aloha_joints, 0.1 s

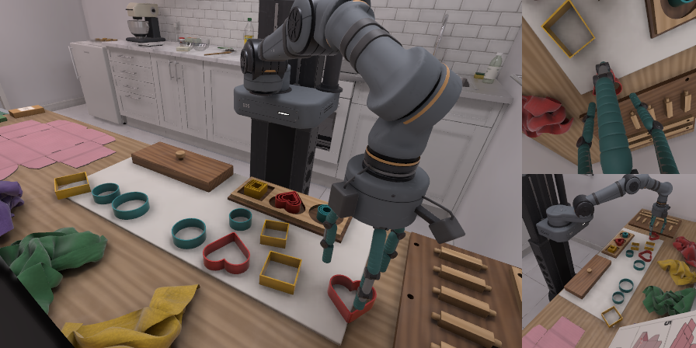R joints -22 -26 63 49 -22 81 95, 539 432 70, -1 1 -100, -94 -33 1, 91. Torso joints 744. Camera 901 440 437, -76 -41 -50, -49 87 4
[-0.377, -0.459, 1.102, 0.847, -0.389, 1.415, 1.663, 0.71, 0.744]

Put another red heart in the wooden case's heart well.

[-0.401, -0.429, 1.146, 0.808, -0.392, 1.402, 1.805, 0.71, 0.744]
